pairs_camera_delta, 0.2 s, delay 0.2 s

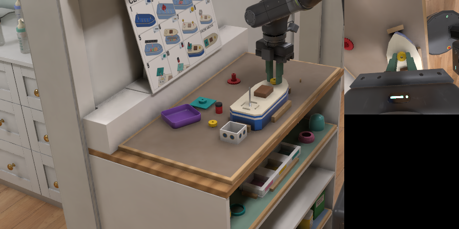R 319 -112 1790, 8 88 46, 70 28 -66, 23. Base. Camera 857, -8 -88 -47

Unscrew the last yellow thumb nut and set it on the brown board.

position x=+0 y=+0 z=+0 rotation rx=-4.1 ry=-44.8 rz=-23.8 grip=-23 | base forward=+0 left=+0 turn_left=+0.0
